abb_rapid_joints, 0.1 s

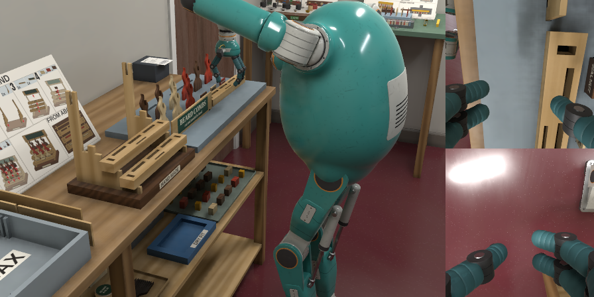R joints -3 59 -74 90 7 -31 -15, 15 -390 491, 1 -2 -100, 0 100 -2, 21, tips 0 -20 146, 12 18 146, -12 18 146. L joints 113 33 -97 98 -72 68 90, 394 -20 967, -1 0 -100, 99 14 -1, 53, tips 0 36 145, 12 -34 147, -12 -35 146. Torso joints 488. Base. Camera -600 1567 1586, 49 -76 -43, -84 -54 -1
T_ROB_R: MoveAbsJ [-3.2,59.4,-73.9,90.3,7.0,-31.3,-15.1], vmax, fine, tool0;
T_ROB_R: g_MoveTo 21.0;
T_ROB_R: Set_thumb [0.0,-19.6,145.7];
T_ROB_R: Set_index [11.5,18.4,146.5];
T_ROB_R: Set_middle [-11.5,18.4,146.5];
T_ROB_L: MoveAbsJ [112.7,32.6,-97.5,97.9,-71.8,67.9,89.8], vmax, fine, tool0;
T_ROB_L: g_MoveTo 53.3;
T_ROB_L: Set_thumb [0.0,35.9,145.2];
T_ROB_L: Set_index [11.5,-34.4,146.7];
T_ROB_L: Set_middle [-11.5,-34.7,146.5];
Set_torso [488.2];
Set_base [0.0,0.0,0.0];

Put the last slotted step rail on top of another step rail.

T_ROB_R: MoveAbsJ [-3.2,59.4,-73.8,90.2,6.9,-31.3,-15.1], vmax, fine, tool0;
T_ROB_R: g_MoveTo 21.2;
T_ROB_R: Set_index [11.5,18.3,146.4];
T_ROB_R: Set_middle [-11.5,18.3,146.4];
T_ROB_L: MoveAbsJ [111.5,23.6,-96.6,85.1,-71.0,69.7,86.3], vmax, fine, tool0;
T_ROB_L: g_MoveTo 53.5;
T_ROB_L: Set_thumb [0.0,36.1,145.2];
T_ROB_L: Set_index [11.5,-35.2,146.7];
T_ROB_L: Set_middle [-11.5,-34.5,146.6];
Set_base [0.1,-0.1,0.0];
